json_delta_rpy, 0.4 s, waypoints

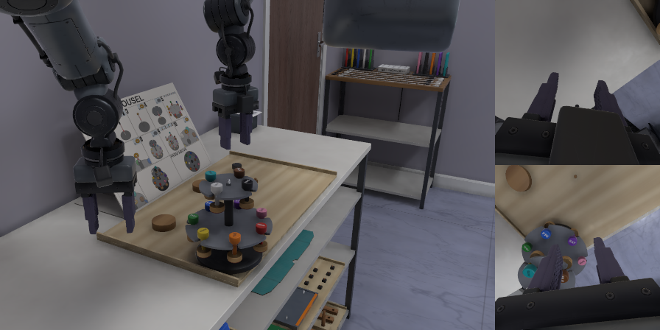R 321 -134 1059, 1 1 -100, -54 -84 -1, 45. L 427 208 1001, 0 0 -100, -91 -41 0, 53. Base. Camera -47 820 1420, 31 -87 -38, -94 -34 0

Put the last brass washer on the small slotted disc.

{"right": {"position": {"x": 74.4, "y": -143.1, "z": -35.8}, "rotation": {"roll": -0.2, "pitch": 0.1, "yaw": 14.3}}, "left": {"position": {"x": 0.1, "y": 0.0, "z": 0.1}}, "base": {"forward": 0.0, "left": 0.1, "turn_left": 0.0}}
